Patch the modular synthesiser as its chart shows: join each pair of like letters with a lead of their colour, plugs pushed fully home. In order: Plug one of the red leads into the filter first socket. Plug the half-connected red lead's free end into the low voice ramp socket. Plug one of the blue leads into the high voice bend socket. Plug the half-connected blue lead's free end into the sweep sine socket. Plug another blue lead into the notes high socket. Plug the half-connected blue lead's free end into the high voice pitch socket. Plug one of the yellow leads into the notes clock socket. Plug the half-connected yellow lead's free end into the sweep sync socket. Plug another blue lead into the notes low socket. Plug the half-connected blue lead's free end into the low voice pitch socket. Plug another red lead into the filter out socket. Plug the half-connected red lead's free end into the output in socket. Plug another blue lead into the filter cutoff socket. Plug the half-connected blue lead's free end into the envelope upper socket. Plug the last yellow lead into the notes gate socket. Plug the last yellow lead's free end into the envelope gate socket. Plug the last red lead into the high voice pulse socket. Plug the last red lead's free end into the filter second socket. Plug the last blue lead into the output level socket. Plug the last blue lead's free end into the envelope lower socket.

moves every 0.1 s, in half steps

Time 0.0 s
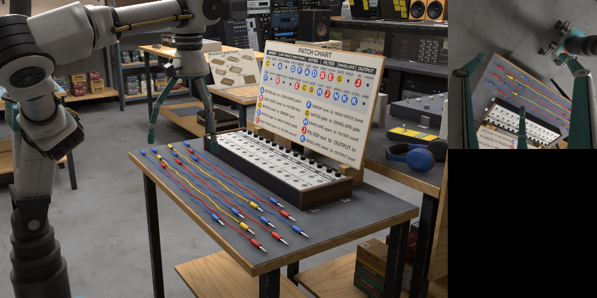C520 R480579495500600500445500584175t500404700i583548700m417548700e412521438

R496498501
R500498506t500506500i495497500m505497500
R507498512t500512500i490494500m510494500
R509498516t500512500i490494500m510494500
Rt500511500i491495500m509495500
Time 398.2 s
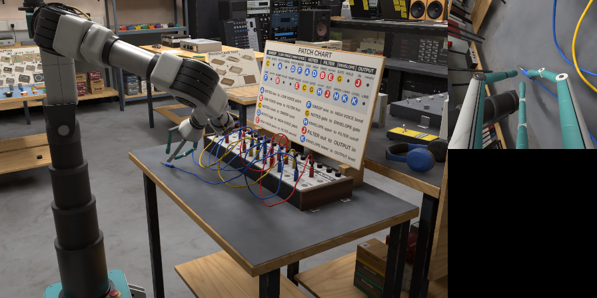C520 R449639627449573545554568451025t500481700i516509700m484509699e480550513

R492518507500498500500e500508511
R488538513500494500500
R486552514
R489550511
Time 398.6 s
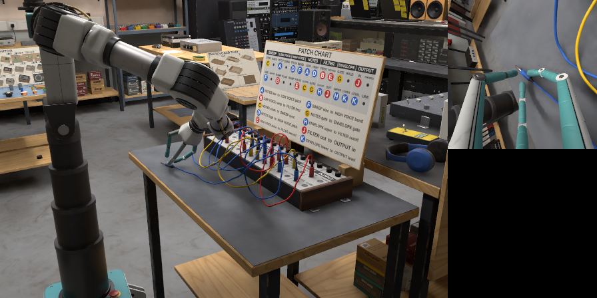C520 R448644629448573544555568452025t500481700i516509700m484509699e480553517

R492534507
hold
R496508501m499503501
Rt500503500i498502501m502502501
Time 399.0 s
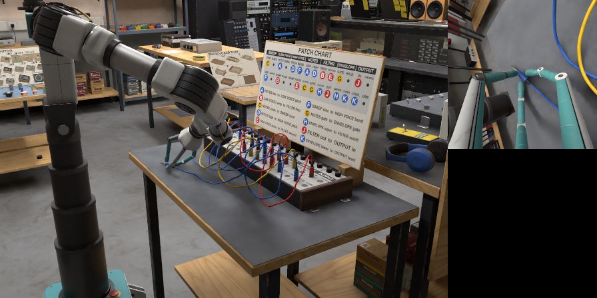C520 R448648629448573544555568453022t500481700i515505698m484505699e479555518

Rt500505500i496501501m504501501
Rt500505500
Rt500505500i496502501m504502501
Rt500500499i500504501m505501501
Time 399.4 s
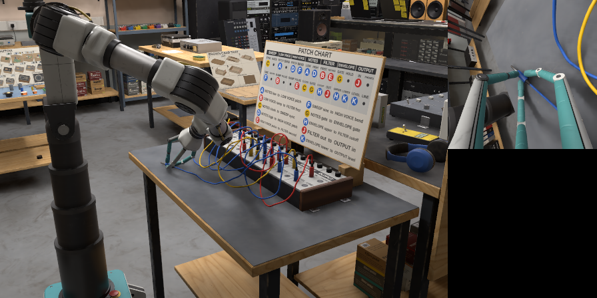C520 R448648629448573544555568453015t500485700i512503699m487503699e479555518

Rt500503499i497502500m504502500
Rt500505498i495500499m505501498
hold
Ri495501499
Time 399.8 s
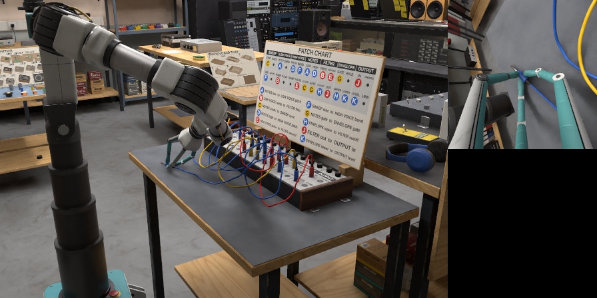C520 R448648629448573544555568453012t500486699i512503699m489503699e479555518

hold
hold
R496498500t500506499i492499498m507499498
R496496500m508498498
R496490501i491498498
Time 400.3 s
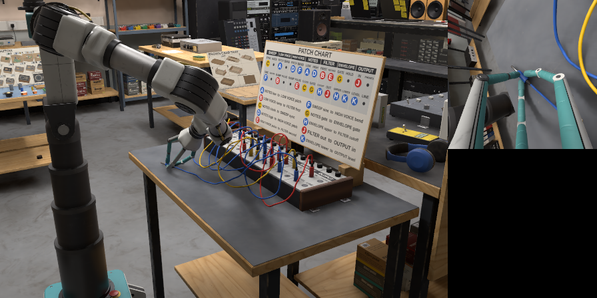C520 R448648629448573544555568453012t500488699i512504699m489504698e479555518

R498482501i491497497
R506466498m508497497
R517450493t500502499i490496496m509497497
R531426485498498494500
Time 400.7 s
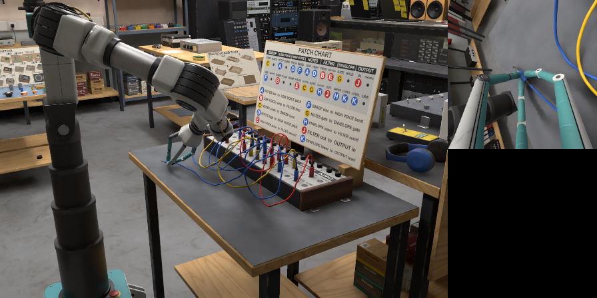C520 R449644629448573544556568452010t500490699i511504699m489504699e480553517

R539406480494496490500m510497497e516426474
R548392474488494481500i491497497e520402481
R552386468482494473500m510498497e521384487
R557386464479492465500
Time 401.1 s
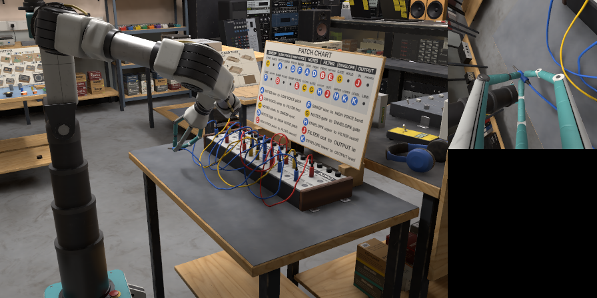C520 R457628624454580539563560451010t500490698i511504699m489504699e483538513

R561390458475490460500
R566398454475490460500
R570404448475490458500t500501500
R572414443475492460500
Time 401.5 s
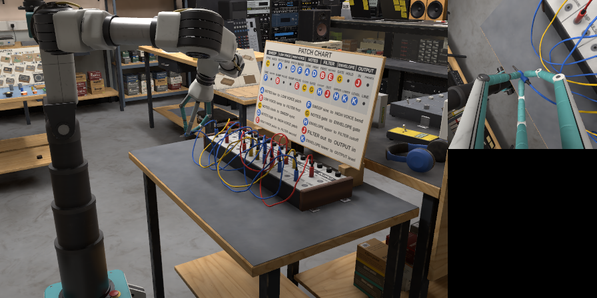C520 R468613617470591527575541448010t500490698i511504699m489504699e484519512

R576422437475492458500
R579432434473490461500e487420490
R583440432473490459500
R586450429475490458500m510499497
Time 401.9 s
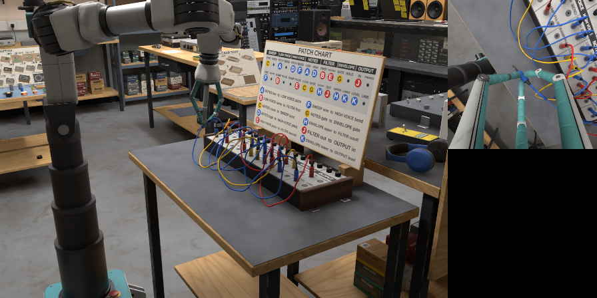C520 R484600604494599511585511449010t500489699i511504699m489504699e482506510

R587458428475492458500
R591466427475492460500
R592472428475492460500
R595476431475490458500i490498497e487470490
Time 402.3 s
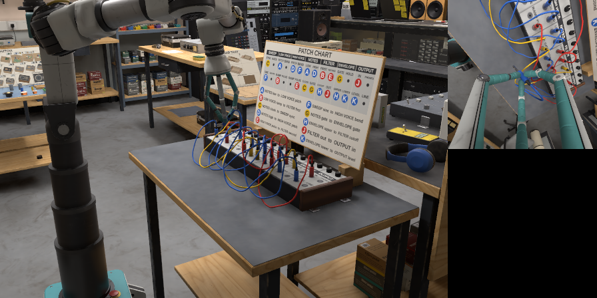C520 R499595592514599500587488452010t500489699i511504699m489504699e480499507

R599480434475490458500e489472494
R603486439475490458500
R607494444475492458500
R609506449475492458500
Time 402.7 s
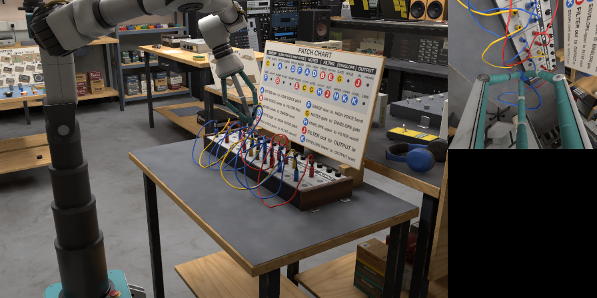C520 R518592580536592488584462461010t500489699i511504699m489504699e478495507

R608520457478492461500m510499497
R600546464481494469500
R587572469487496479500e519550516
R561596480493498488500m510500497e521570515
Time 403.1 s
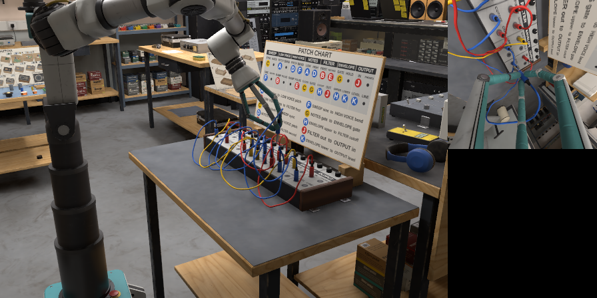C520 R539598571555580478575440470010t500489699i511504699m489504699e481498511

R536608488e519576510
R515600494e516566513
R504580499e512548513
R498550501t500505498i491497497m509497497
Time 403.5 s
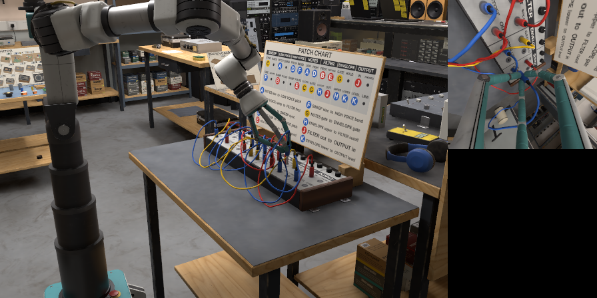C520 R544615569557579477573438471010t500490699i511505699m489504699e484509514

hold
hold
hold
hold
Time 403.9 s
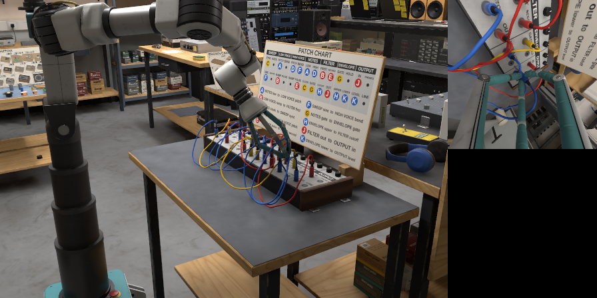C520 R544618569558579477573438472009t500492697i511505699m489504699e484510514

hold
hold
hold
hold
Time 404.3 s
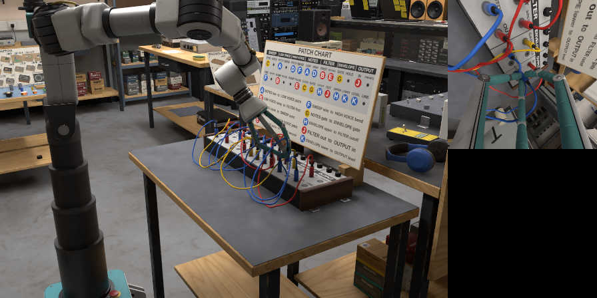C520 R544618569558579477573438472009t500492698i511505699m489504699e484510514

hold
hold
hold
hold
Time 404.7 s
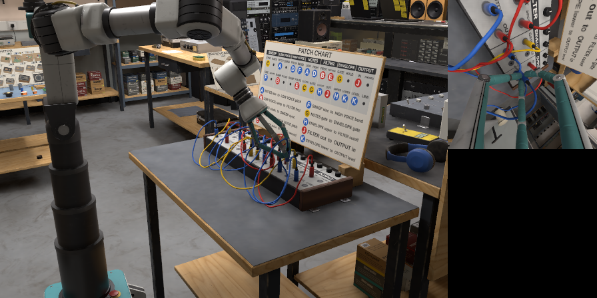C520 R544618569558579477573438472009t500492698i511505699m489504699e484510514

hold
hold
hold
hold
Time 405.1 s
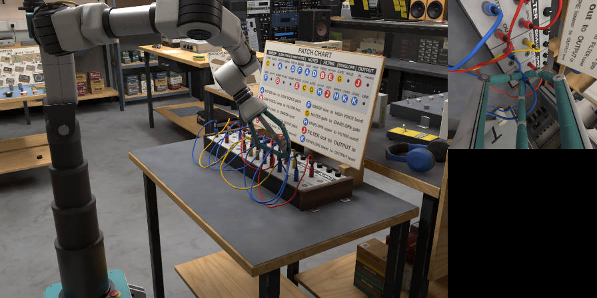C520 R544618569558579477573438472009t500492698i511505699m489504699e484510514

hold
hold
hold
R498504501t500502500i492497498m508498498
R498510501t500501500i493497498
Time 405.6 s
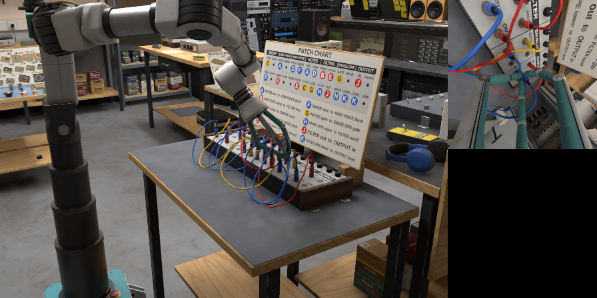C520 R544618569558579477573438472009t500492698i511505699m489504699e484511514

R497516499m507498498
R499518498
R497516499t500501500i493498498
R498514501m507499498
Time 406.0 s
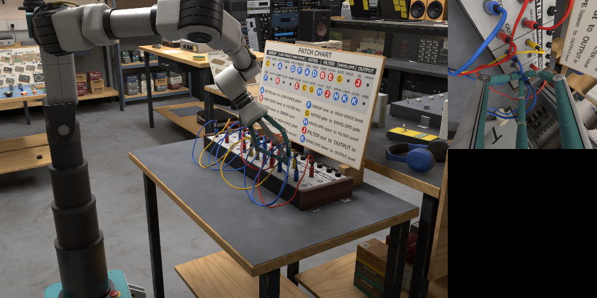C520 R544621569557579477573438471009t500492698i511505699m489504699e485512515

R498514501i494498498
R498512501
R498508501
hold
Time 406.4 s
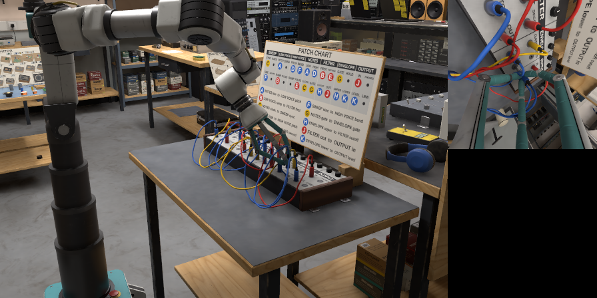C520 R545623569558579477573438472009t500492698i511505699m489504699e485514516

hold
hold
R496504501
R496508501m506499498
Rt500497501i497499499m503501499
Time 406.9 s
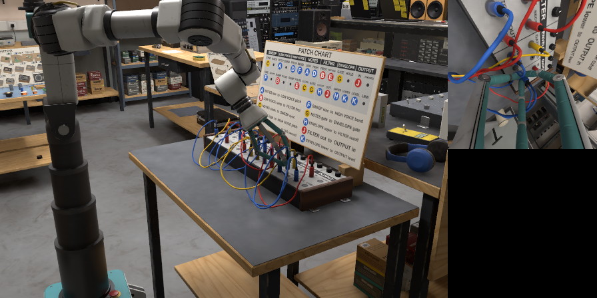C520 R544625569558579477573438472009t500492698i511505699m489504699e485514516

R498502501t500491501i503503500m497504500
Rt500487501i507505500m493506500
Rt500488501i507505500m493506500
Rt500491501m495504500
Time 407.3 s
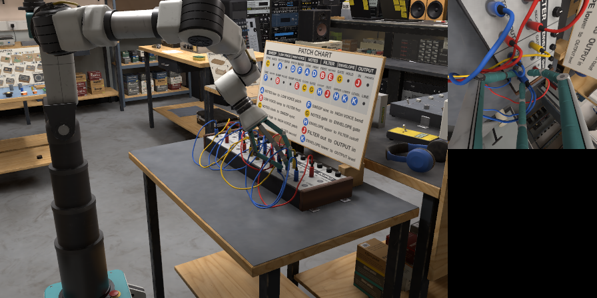C520 R544625569558579477573438472029t500480699i518510699m482510699e485514516

Rt500494501
Rt500495501
hold
R498498501501500504500
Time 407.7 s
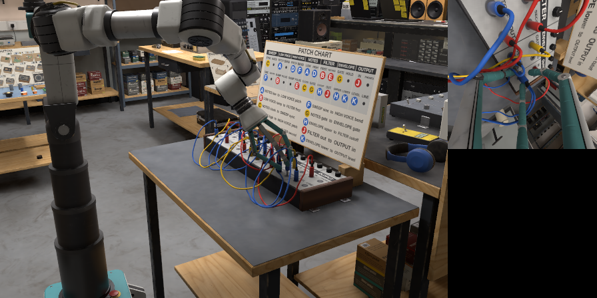C520 R544625569557579477573438472033t500476700i519511699m481511699e485514516

R500496500504500509500t500499500
R502494499507500517500
R504492499510500526500t500500501
R506488498513500533500t500500501
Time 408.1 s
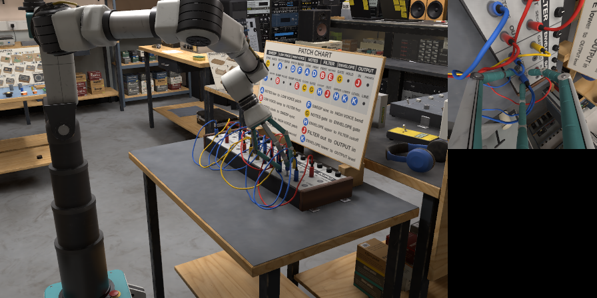C520 R544625569548585481580448469033t500476700i519511699m481511699e484514513

R508484499515500537500t500501500
R510480498516498539500
R511476500516498541500t500501499
R510472498516500541500m500499500
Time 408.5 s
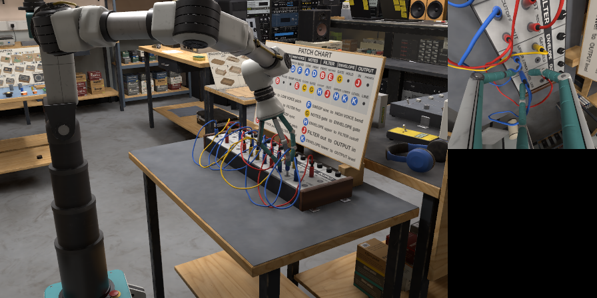C520 R545623569528595488589470466032t500477700i519511699m481511699e483515509

R508470499518500538500
R508472499516500534500t500501500
R506476500515500531500t500502500i498499500m502500500
R506480500510500526500t500503499i496498499m504499499
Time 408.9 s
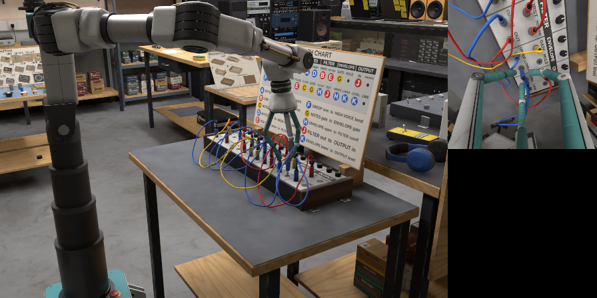C520 R545620569510599496593489464030t500479699i519511699m481510699e483517508

R502484499508500520500t500504499i494497499m505498499
R501488502505500513500t500501500i499499500m501500500
Rt500503500i497498499m503498500
Rt500500501i502501501m498501501
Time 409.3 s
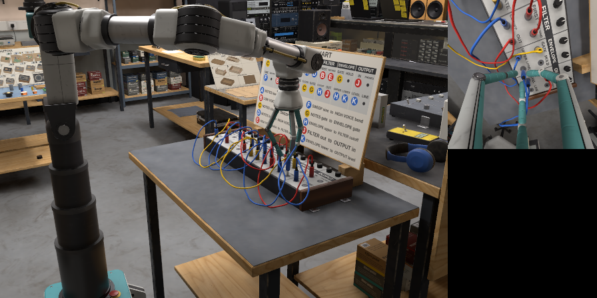C520 R546618569500600500593500464022t500482699i515509699m485508699e483519510

hold
hold
R501498493t500501500i499500500m500500501
R506498487t500505500i496498500m504498500
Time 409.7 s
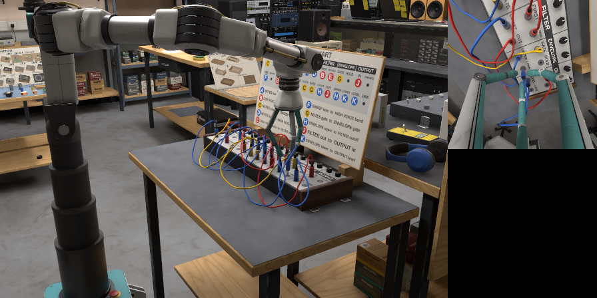C520 R546618569500600500593500464024t500482699i516509700m484509699e483519510

R506498487
R500498494t500505500i496497500m505498500
R495498504t500505500i496497500m504498500
R494500511t500505500i496497500m504498500
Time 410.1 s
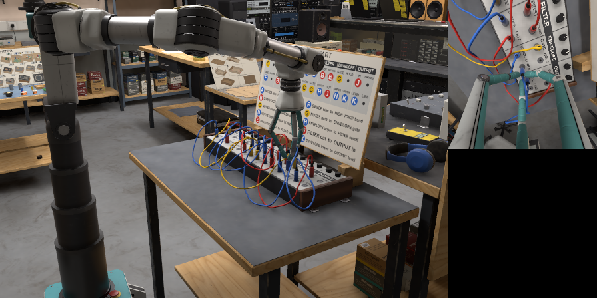C520 R546618568500600500593500464010t500490699i510506700m490505699e483519509

R494508511t500505500i496498500m504498500
R495520509t500505500i495498500m504498500
R497528503t500505500i499500500m504498500
R496534501t500502499i496498499m504498499
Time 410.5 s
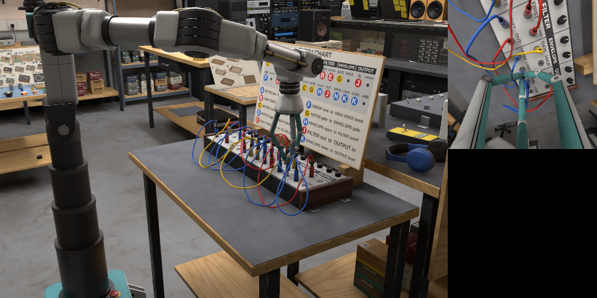C520 R546621569500600500593500464004t500494700i509505700m492504700e484521511

R497538499t500507497i490494496m510495496
R497540499t500508497i488494496m511494496
R497534499
hold
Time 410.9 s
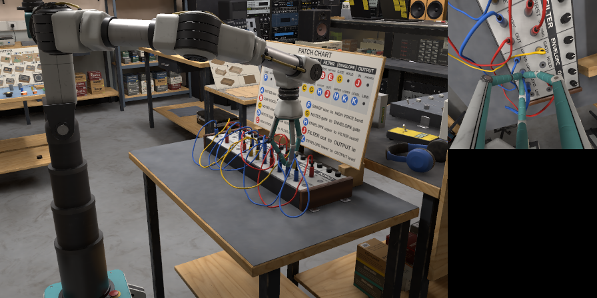C520 R546625569500600500593500464003t500494699i508504699m492503699e484523512

R499520498i489494496
Rt500509496i487493495m513494495e502500506
Rt500510496i486493494m515493494
Rt500511496i485492494m516492494
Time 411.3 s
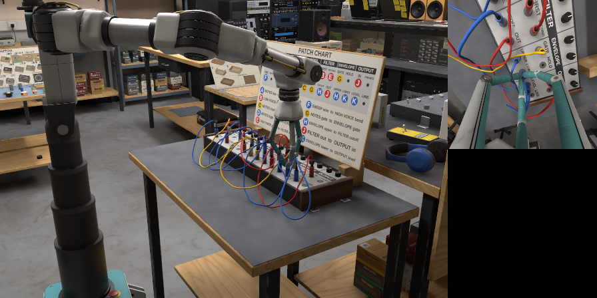C520 R546626569500600500593500464003t500494699i508503699m492503699e484522512

hold
hold
hold
hold
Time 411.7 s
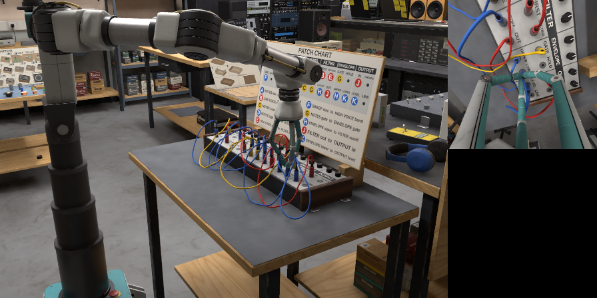C520 R546626569501600500593500464003t500494699i508503699m492503699e484522512

hold
hold
hold
hold
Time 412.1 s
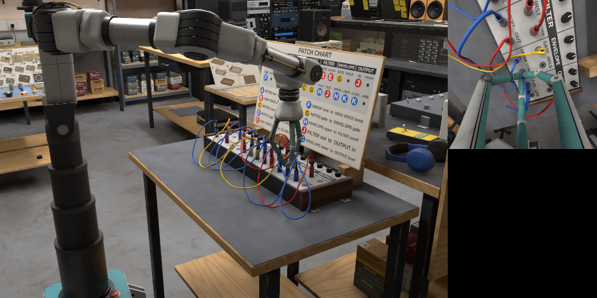C520 R546626569501600500593500464003t500494699i508503699m492503699e484522512

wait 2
R497508499m516493494
R497502499t500503498i493497497m508498497
R497496499t500487500i508506500m493506500
R497488499t500476501i518512501m482512501
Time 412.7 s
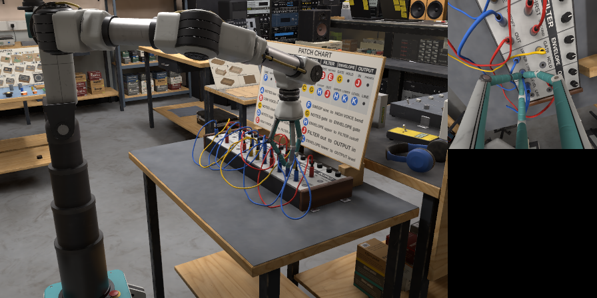C520 R546626569500600500593500464004t500493699i508503699m492503699e484522512

R497470499t500475501i520513501m480514501
R496448500t500484500i513508500m482511500
R490422497t500492500i504502500m489507500
R482400492t500496500m495503500
